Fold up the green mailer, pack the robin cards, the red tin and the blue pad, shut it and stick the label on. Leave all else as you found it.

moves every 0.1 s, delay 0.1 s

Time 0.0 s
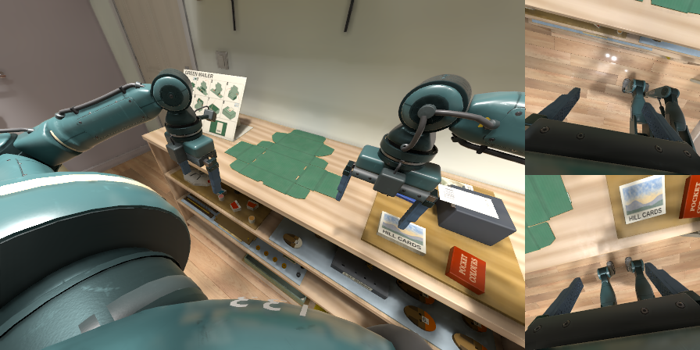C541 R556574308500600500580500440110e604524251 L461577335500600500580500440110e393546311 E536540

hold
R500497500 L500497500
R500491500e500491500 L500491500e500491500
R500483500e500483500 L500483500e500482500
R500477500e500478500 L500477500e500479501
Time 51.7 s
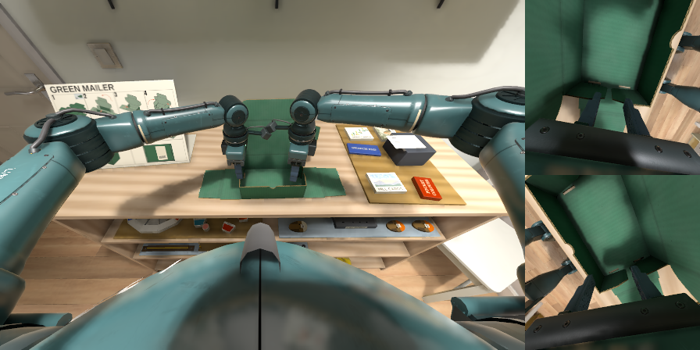C550 R527605345500600500527500596060e590539307 L480613350500600496498496400040e420549309 E499549

R521500501500518500460e514496492
R522500500500518499460e516499491
R522500501500518499467e515501491
R522502502500518500500e514500491
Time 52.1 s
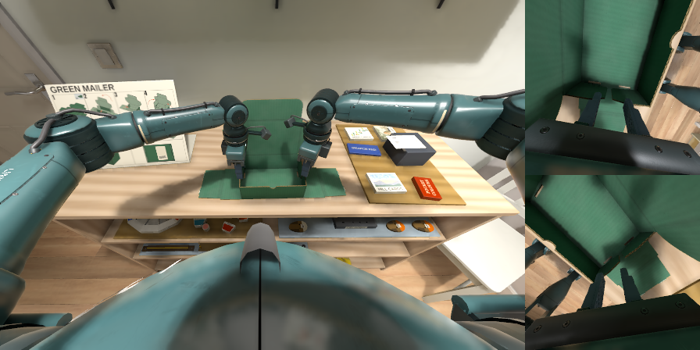C550 R536605345500600501552500585024e597538303 L480613350501600496498496400040e420549309 E499549

R522504502500517500500
R522506503500517500500
R523509504500518500500
R524512505500518500500
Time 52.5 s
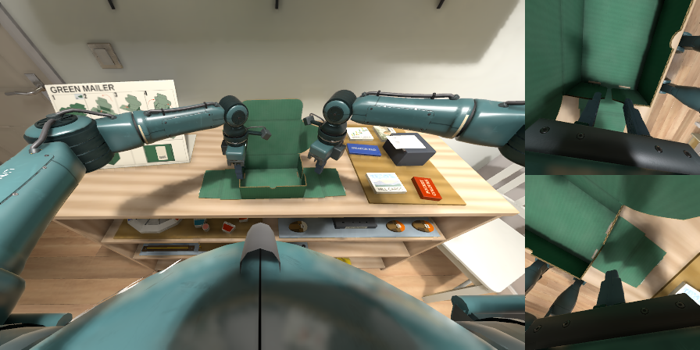C550 R546606345500600501573500568000e603538299 L480613350501600496498496400040e420550309 E499549

R524514506500517500500
R524516506500517499500
R525516506500518499500
R524517507500518500500
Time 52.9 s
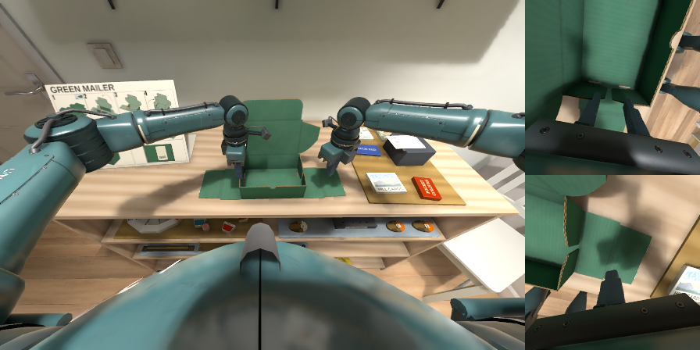C550 R558613348500600500590499543000e609542294 L480613350501600496498496400040e420550309 E499549

R525517507500518500500e507504493
R525516507500517500500e506503494
R524516507500517500500e504505496
R524517506500518500500
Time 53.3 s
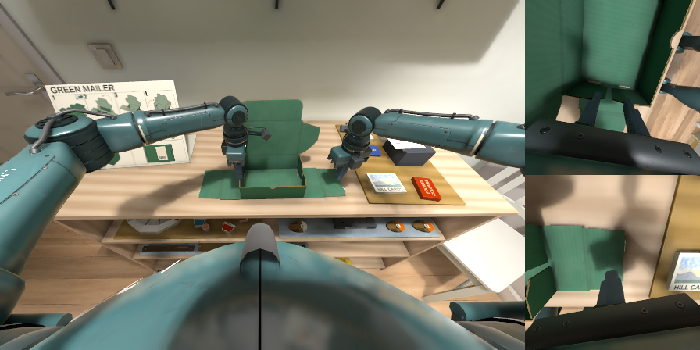C550 R568619350500600500598500521000e611543292 L480613350501600496498496400040e420550309 E499549

R523515506500517500500
R514510504500510500500
hold
R500501501
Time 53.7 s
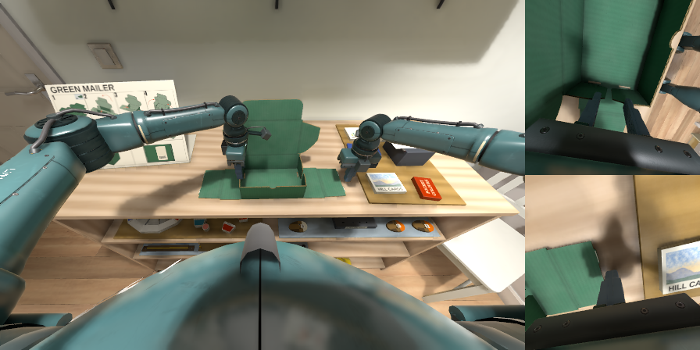C550 R577624352500600500600500498000e612546291 L480613350500600496498496400040e420550309 E499549

hold
R500502502
R499507506500498499500
R497511510500497498500
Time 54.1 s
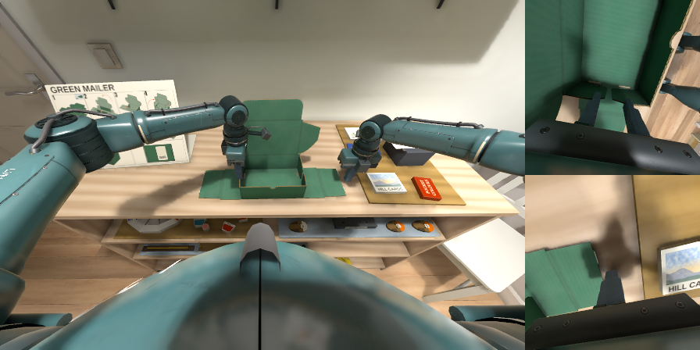C550 R577625353500600500600500499000e611546291 L480613350500600496498496400040e420550309 E499549

R493509507
R490503503500499500500
R492496501500500502500
R495490501500500504500
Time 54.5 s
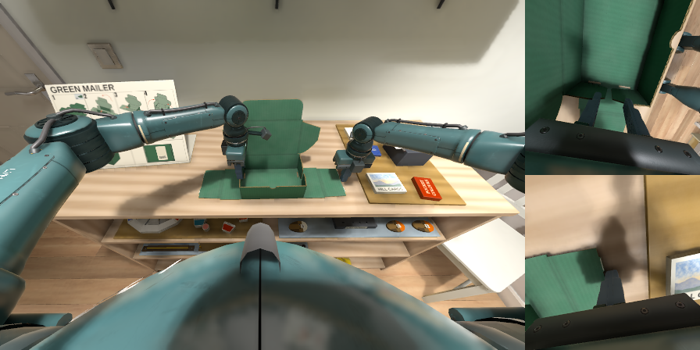C550 R575628355501600500600499501000e609548293 L480613350501600496498496400040e420550309 E499549

R494485501500500507500
R491481501500500509500
R486480501500499510500
R482482500500499511500
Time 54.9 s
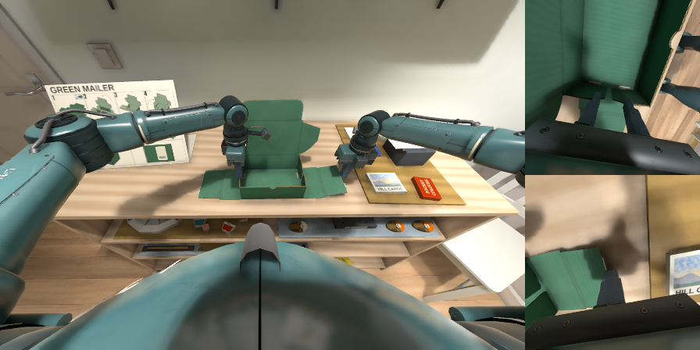C550 R572620355491600501600509501000e612546291 L480613350500600496498496400040e419550309 E499549

R477488500499500511500e500497501
R473494500499500509510
R472498500499499506500
R473498500500499504525
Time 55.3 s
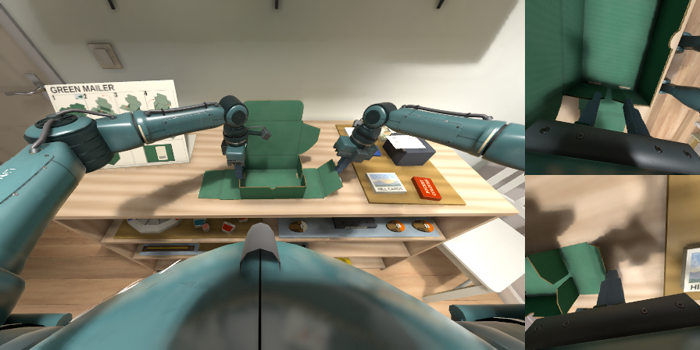C550 R565615355479598501598521501000e612545291 L480613350501600496498496400040e420550309 E499549

R474490501500500505500
R474481501500500506526
R472483501499500508500
R469490501499500509524
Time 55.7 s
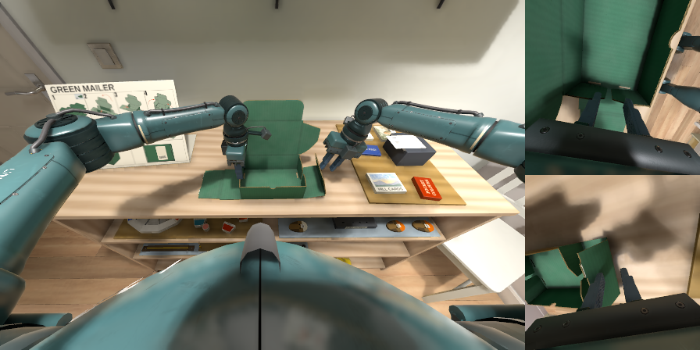C550 R554610354471596501596529501033e610545293 L480613350500600496498496400040e420550309 E499549

R469499501500500509500
R469506501500500509505e494506504
R469509500500500508500
R470509500500500506491
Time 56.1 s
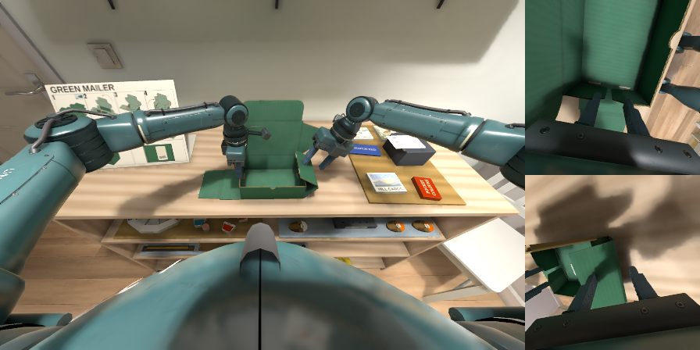C550 R541608354459591500591541501057e607547295 L480613350501600496498496400040e420550309 E499549

R477508501501500501500
R486508501504500496496
R494510502508500491500
R500513502511500487500
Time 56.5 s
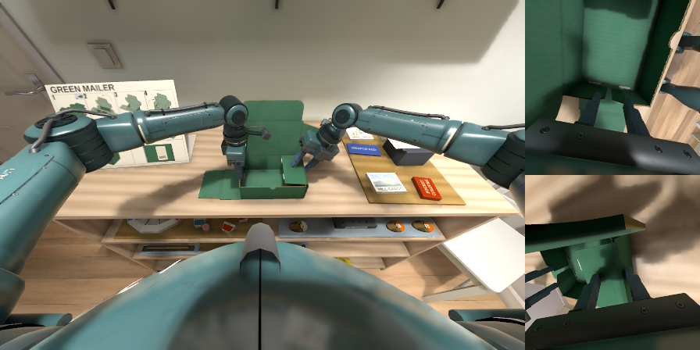C550 R531610354456590504590544502044e604548298 L480613350501600496498496400040e420550309 E499549

R501515502512501486500
R501513502513502487494
R502513501514502488500e497494503
R502514501515502490492e498496502
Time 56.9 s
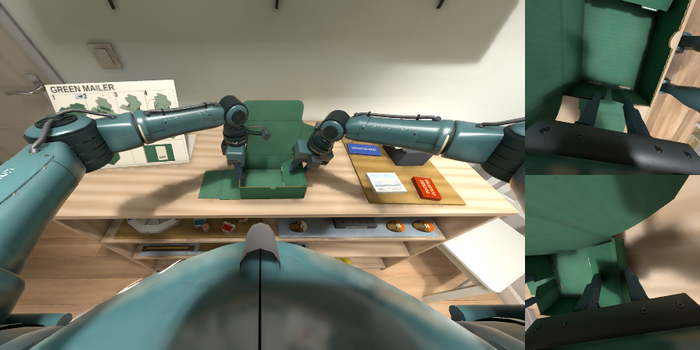C550 R531615355475594521597524506038e602546299 L480613350501600496498496400040e420550309 E499550

R503513501516503491495
R502514500516503492492
R504515500515503492490
R505512501514504493475
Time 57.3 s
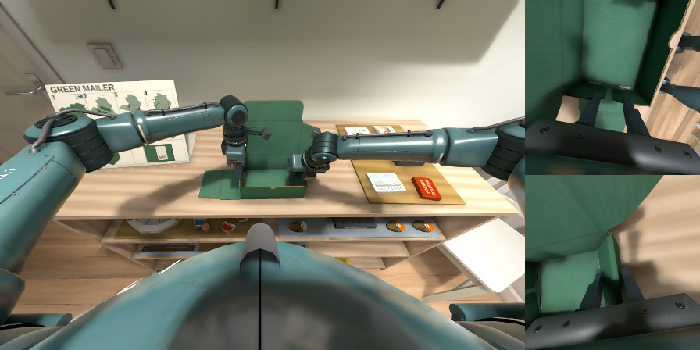C550 R532620354489589544599509506031e601546300 L480613350501600496498496400040e420550309 E499549

R504511500509504494500
R506512500503503494500
R507513501
R509514501
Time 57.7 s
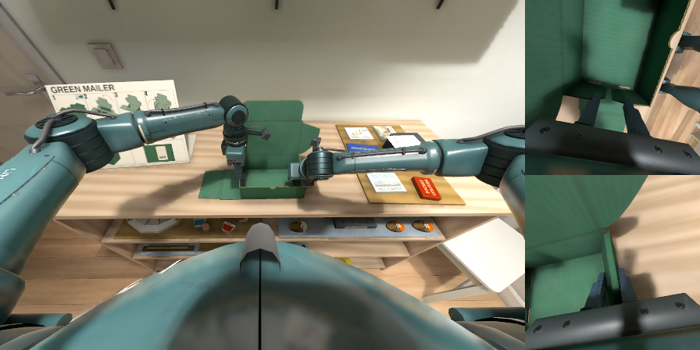C550 R533620355496582557600503503021e601549300 L480613350501600496498496400040e420550310 E499549

R508514501499502494500
hold
hold
hold
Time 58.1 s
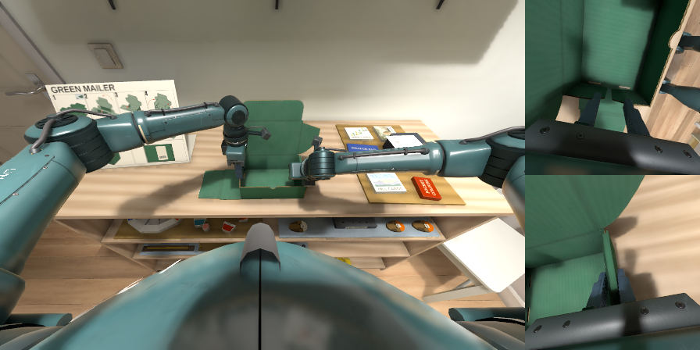C550 R533620355495582557600504503018e602549300 L480613350501600496498496400040e420550310 E499549

hold
R506514501499502494500
hold
hold
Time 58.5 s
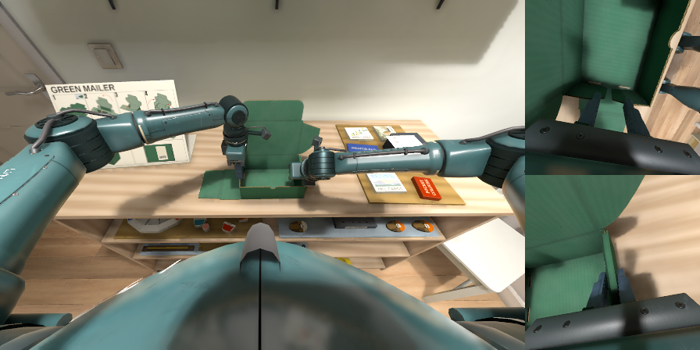C550 R533620355495582557600504503018e602549300 L480613350501600496498496400040e420550310 E499549

R505514501
hold
hold
R502511501499502494510
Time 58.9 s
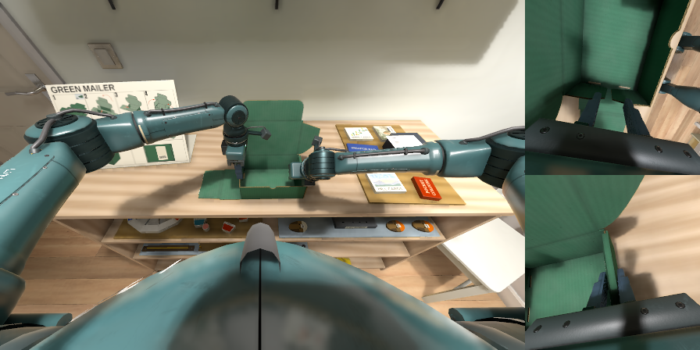C550 R533620355495582557600504503018e602549300 L480613350501600496498496400040e420550310 E499549

R499509501
R498510501
R499506502
hold
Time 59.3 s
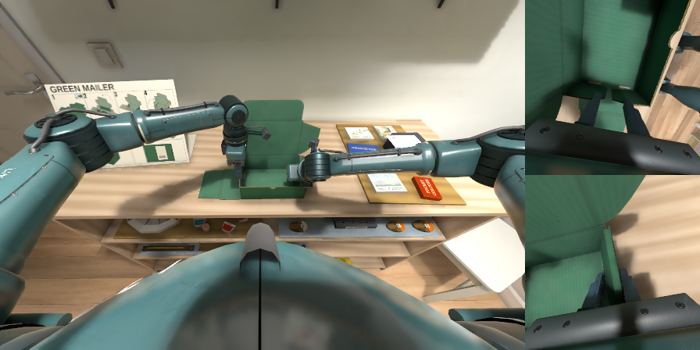C550 R532622354498583556600501502028e599550301 L480613349501600496498496400040e420549309 E499550

hold
hold
R500502502499500500497
hold
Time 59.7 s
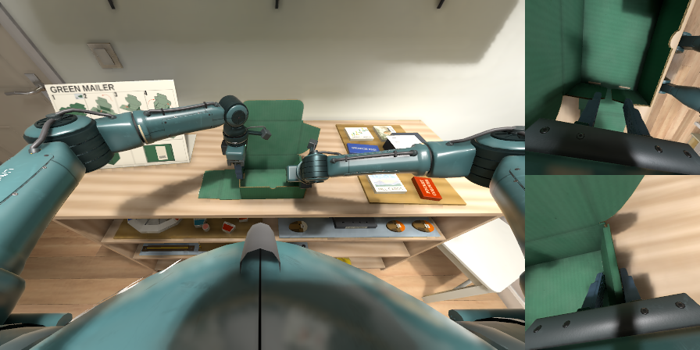C550 R532623354500583556600500501027e598550301 L480613350500600496498496400040e420549309 E499549

R501501502500500499490
R503500502500500499490
R503500502500500499490
R504499502500500498491
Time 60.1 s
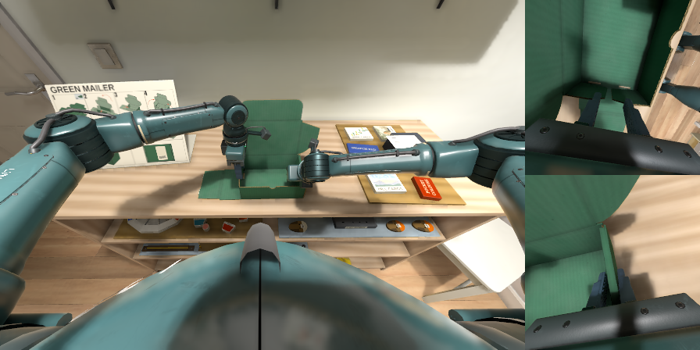C550 R533623354499583556600501501018e599550301 L479613350500600496498496400040e419550309 E499549

R503500501500500498493
R501500501
hold
hold
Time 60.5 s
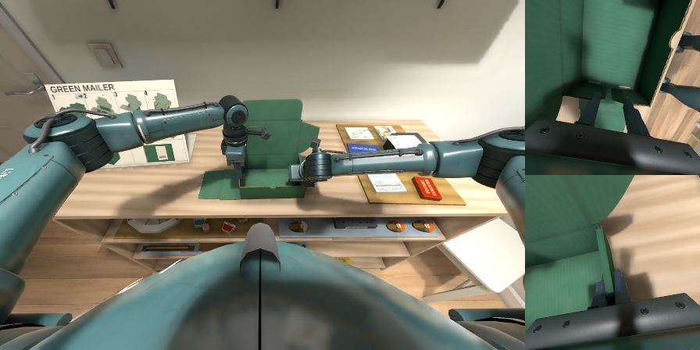C550 R534622354500583556600500501009e600550300 L480613350500600496498496400040e420549309 E499549

hold
R505501502500501498513
R509502503500502495519
R511502503501505491500e490496507
R508501502501507488500
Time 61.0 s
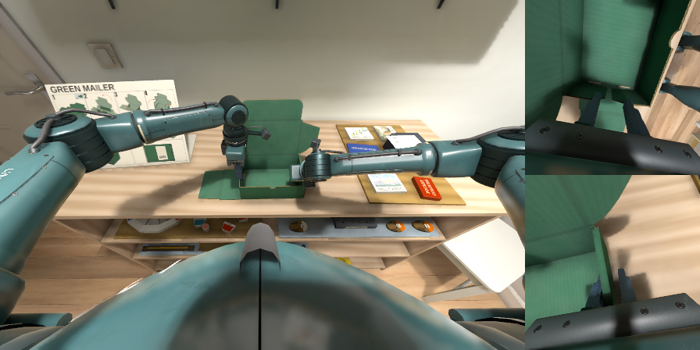C550 R536623354504583556600495499026e600550301 L480613350500600496498496400040e420550309 E499549

R506503502501506490500
R507508502500504494500
R509515502500503496500
R511521502500503496500
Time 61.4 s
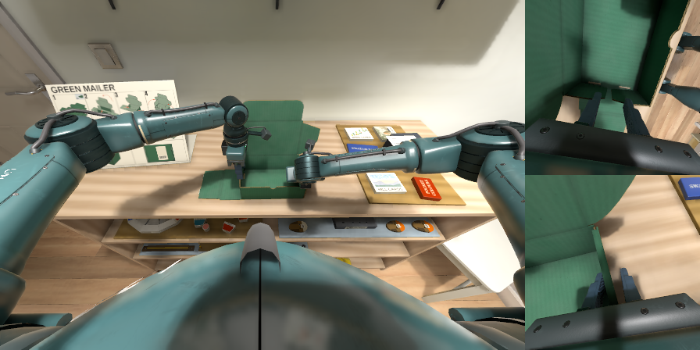C550 R537623354516581556599485493028e594550304 L480613350501600497498497400040e420550310 E499550

R511521502
hold
hold
R506505502498500500500 L500503498501494501512
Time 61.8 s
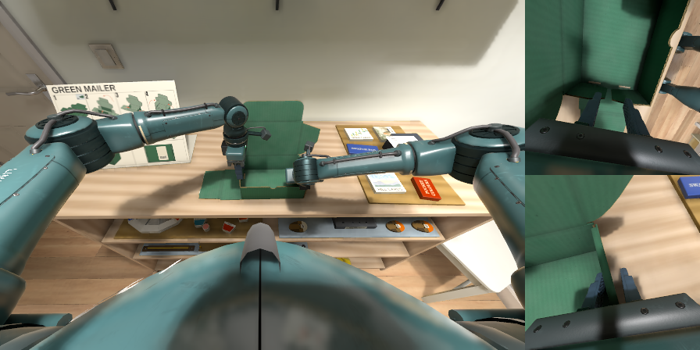C550 R537625355517580557598484492028e594551305 L480613350501600497498497400040e420550310 E499549

R501494501498498504497 L499492499503486501497
R494493502499495510500 L493489501503483500500
R490496501500492512497e515497491 L487491502502482500497
R493500500501494508500e510498494 L483497502501482500497
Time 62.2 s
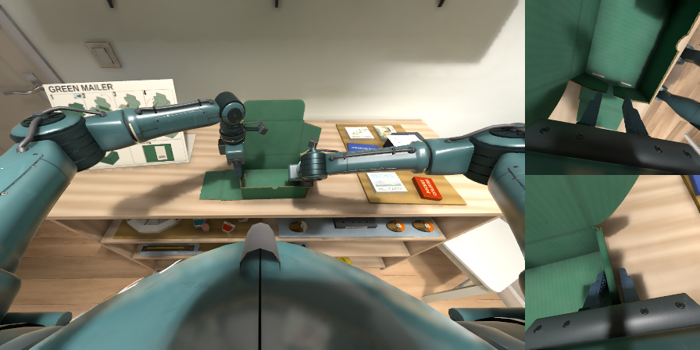C550 R536622354505583555600495498023e597550302 L477610349500600500518500402037e417548308 E499550

R497501501501498503497 L482501502500483500500
L481501501500483500497
R500502500500500500497 L481501501500482500497
R500506499 L481502501500482500497e487498494
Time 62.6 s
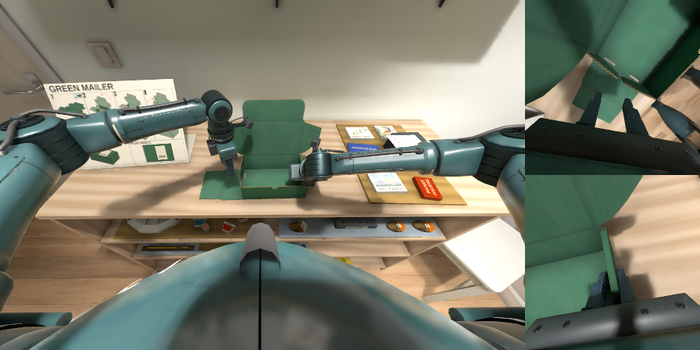C550 R534622354500583556600499502017e600549300 L469609349500600500543500410036e411548306 E499550

R501510499500500500497 L481503501500482500497e488499494
R501511500 L482504501500483500497e487499493
R502513500499500500497 L482506501500483500497
L482507502500482500500
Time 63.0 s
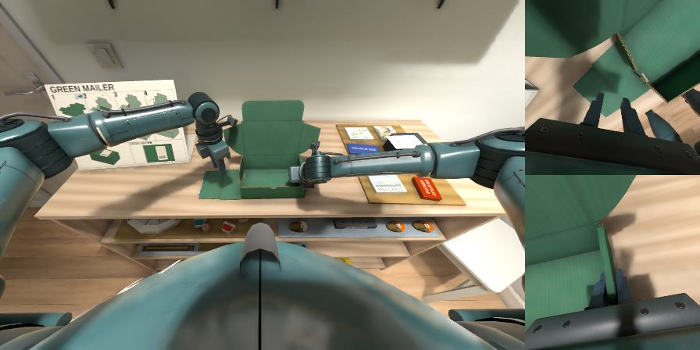C550 R534624355499583556600500502012e600550300 L461611350500600500566500425031e405548303 E499549

R503512500500500499497 L483508503500482500497
L483510503499483500500
L483511503499483500497
L483512503500482500500
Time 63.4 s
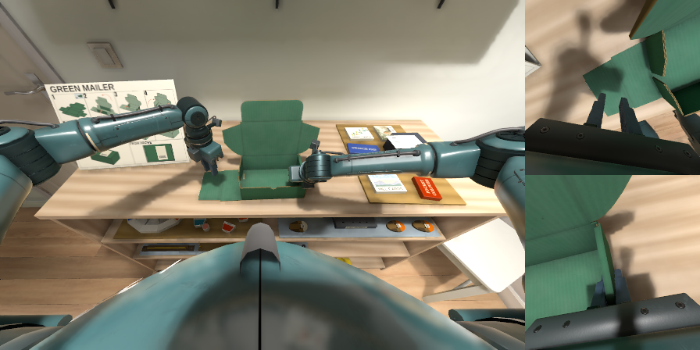C550 R534624354499583555600500502010e600550300 L452614351500600500585500448022e400550300 E499549

L484513503500482500497
L484514503500483500500
L484514503500483500497
L483514502500482500500
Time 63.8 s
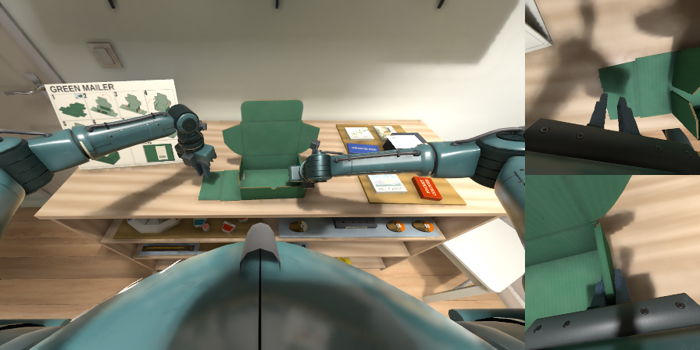C550 R534624354499583555600500502010e600550300 L446619351500600500595500469016e398552298 E499549

L483513503500482500497
L484513503500483500500
L485512503500484500497
L491508502500490500500e497500497
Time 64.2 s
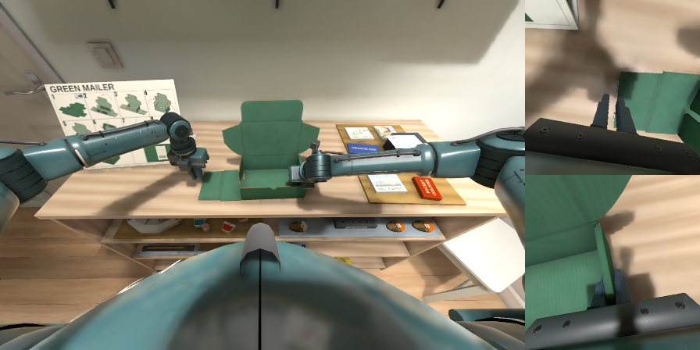C550 R534624354499583555600500502010e600550300 L438625352500600500600500496010e395554295 E499549

L497504501500497500497e499497500
hold
L501501501499500500497
hold
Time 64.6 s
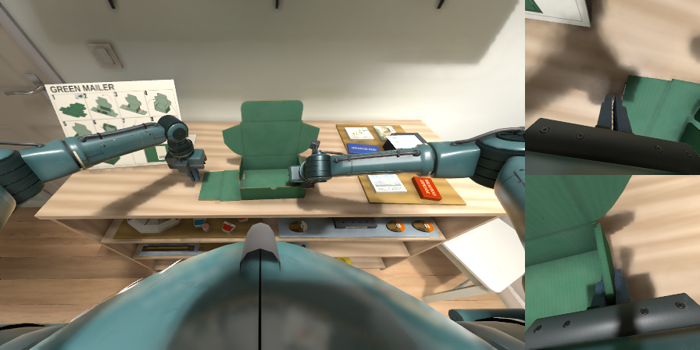C550 R534625354499583555600500502010e600550300 L437626352500600500600500502000e394554294 E499549

L501501501500500500500
L500501501
L500502500
L502508499500499500500
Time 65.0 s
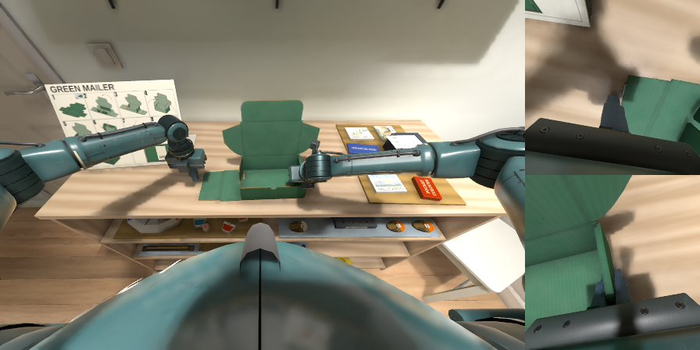C550 R534625354499583555600500502010e600550300 L437626352500600500600500502000e394554294 E499549

L504514497
L507511498500499500500
L510503500
R502512501 L510498501500500498500
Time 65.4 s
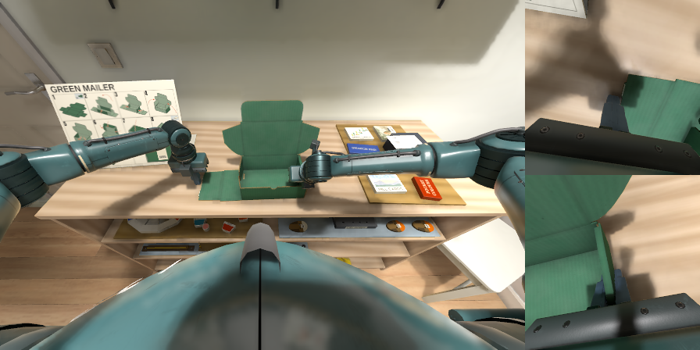C550 R535625355499583555600500502010e600550301 L439630351500600501600500503000e395556294 E499549

L507491501499500495500
L508484502500500492500
L512480502500501491500
L516480502500501489500
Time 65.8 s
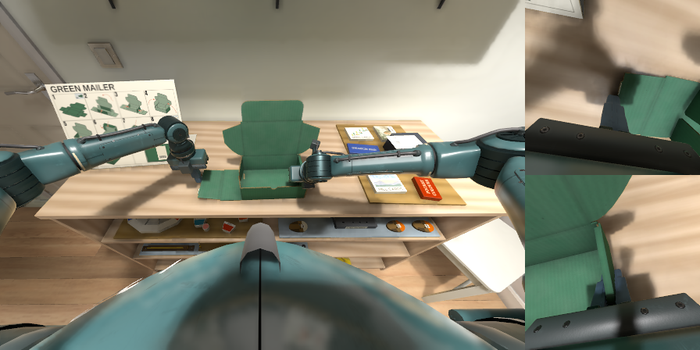C550 R535625355499583555600500502010e600550300 L440625351506600501600494504000e394555294 E499549

L520482501500501488500
L526488501500501489500
L530494501500501490510
L531500501499501493500
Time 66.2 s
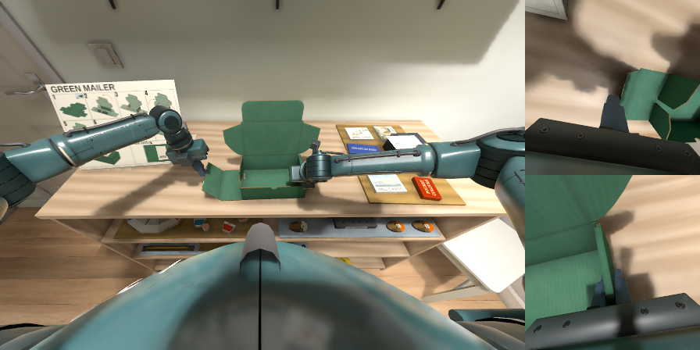C550 R535625355499583555600500502010e600550301 L448617351521598501598479503000e392554293 E499549

L527498502500500495522
L525489502500500495500e507496507
L525480502500501494523
L528481502500501492500
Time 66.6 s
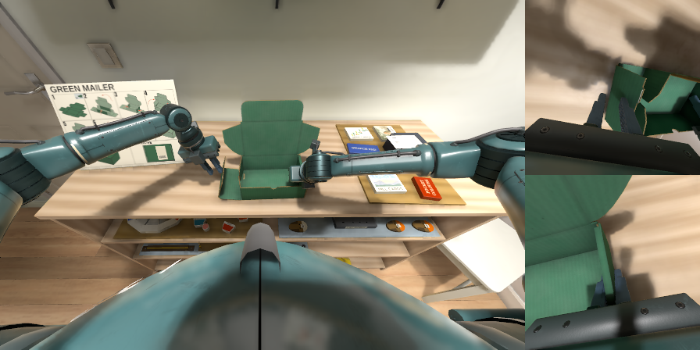C550 R535625355499583555600500502010e600550300 L459614352529596501596471503029e395555295 E499549

L530489502500500491524
L531499502500500491500
L531506502499500491506
L531509502499500491500
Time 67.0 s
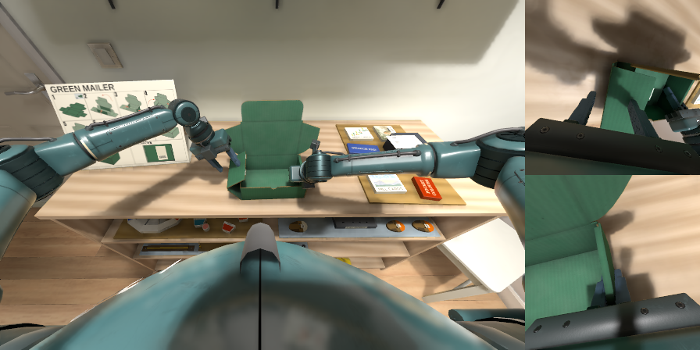C550 R535625355499583555600500502010e600550300 L474610353543590502590457503057e400557298 E499549

L530509502500500493490
L522508502502500499500
L513507502504500505496
L506509502508500510500
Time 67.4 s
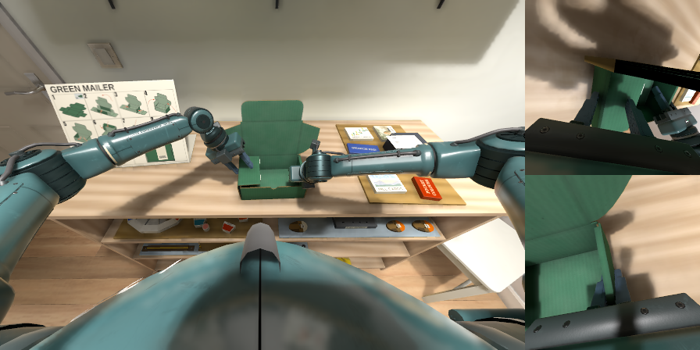C550 R535625355499583555600500502010e600550301 L483613353545589505589455502044e405560301 E499550

L502512502511499513500e505490506
L501515501512499514500e506492506
L500515501512498514490
L499515501513498512494
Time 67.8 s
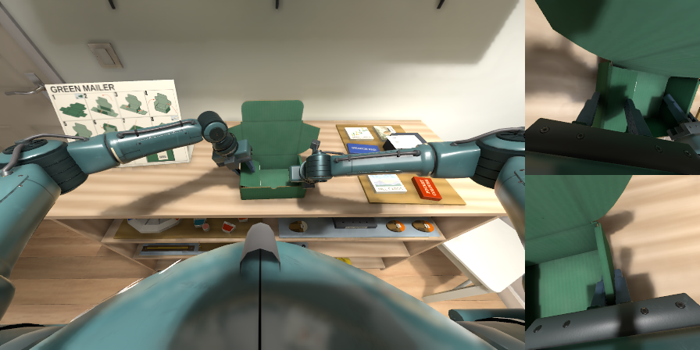C550 R535624355499583555600500502009e600550301 L483616354528594520596472498040e407557302 E499550

L501517501514498510497
L499518501515497509497
L499517500515497508495
L499518500515496508500
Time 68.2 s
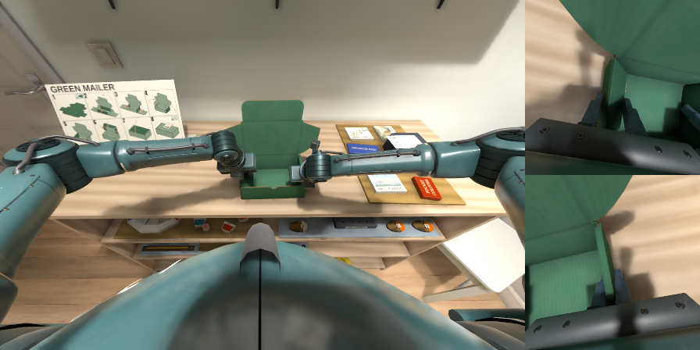C550 R535624355499583555600500502009e600550301 L483621353512590541599488498035e409557303 E499549

L499514500514496507497
L499512500508497506500
L499510500501498504490
L497506500499499502478
